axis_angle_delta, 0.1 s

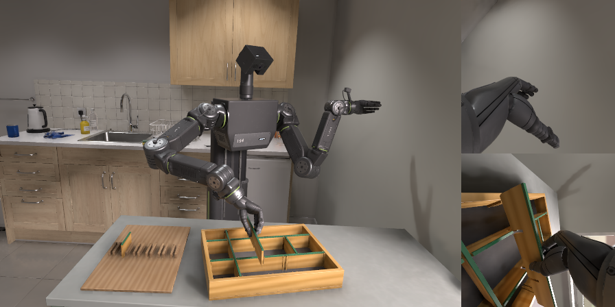R 570 -261 107, 51 -15 -85, 14 99 -9, 1, tips 13 33 105, 18 48 106, 4 45 105, -10 42 103, -24 42 92. L 399 477 482, 77 63 3, 63 -77 0, 81, tips 13 10 103, 18 -89 104, 3 -90 105, -11 -90 102, -24 -88 86. Base. Camera 1294 -730 578, -86 45 -24, 46 89 3

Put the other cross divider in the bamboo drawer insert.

right position: 1.2 2.0 -0.5; rotation: -0.24 -0.25 0.94 1.2; gripper: 0.0; thumb: -0.1 0.8 -0.3; index: 0.0 -0.4 -0.1; middle: 0.0 -0.2 -0.1; ring: 0.0 -0.2 -0.1; little: 0.0 0.0 0.0
left position: 0.0 0.0 0.0; rotation: 0.28 -0.95 -0.13 0.1
base: 0.0 0.0 0.0
